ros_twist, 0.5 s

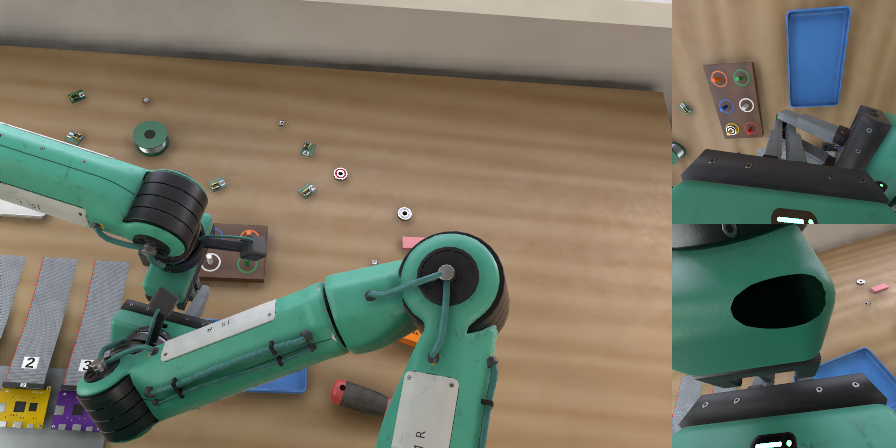R 450 108 91, 83 9 -55, 11 -99 1, 24. L 453 109 100, 1 1 -100, -99 -10 -1, 7. Base. Camera 163 -145 966, 46 11 -88, 35 -94 6

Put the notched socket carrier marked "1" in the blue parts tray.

right_twist: {linear: {x: 0.000, y: 0.000, z: 0.000}, angular: {x: 0.00, y: 0.00, z: 0.00}}
right_gripper: {position: 0.001}
left_twist: {linear: {x: 0.000, y: 0.002, z: 0.003}, angular: {x: 0.00, y: 0.00, z: 0.00}}
left_gripper: {position: 0.000}
cmd_vel: {linear: {x: 0.000, y: 0.000}, angular: {z: 0.000}}
